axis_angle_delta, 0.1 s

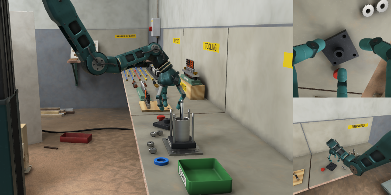R 549 102 109, 0 0 -100, -90 43 0, 66, tips 0 -41 152, 36 21 152, -36 21 152. Base. Camera 192 -1298 433, 18 96 -20, 98 -18 -1

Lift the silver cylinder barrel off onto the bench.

position: -0.1 -4.5 2.7; rotation: 0.00 -0.01 -1.00 1.2; gripper: 6.6; thumb: 0.0 0.0 0.0; index: 0.0 0.0 0.0; middle: 0.0 0.0 0.0
base: 0.0 0.0 0.0
